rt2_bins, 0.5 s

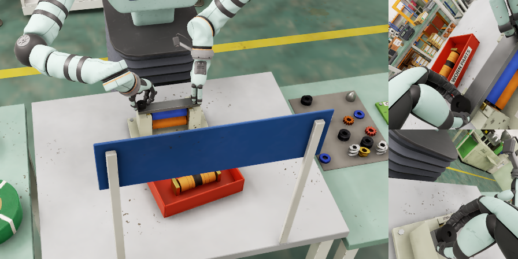R 441 -112 121, -1 -1 -100, -54 84 0, 26, tips 12 19 104, 18 57 105, 3 58 105. L 441 49 121, 0 0 -100, -97 23 0, 25, tips 13 -19 105, 18 -57 106, 4 -56 105. Base. Camera 1574 -274 1263, -65 19 -74, 22 97 5

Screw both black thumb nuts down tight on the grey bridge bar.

0 128 128 127 128 127 21 227 129 139 125 127 120 126 128 124 127 128 128 128 128 128 57 235 130 109 121 127 141 123 128 134 126 128 128 128
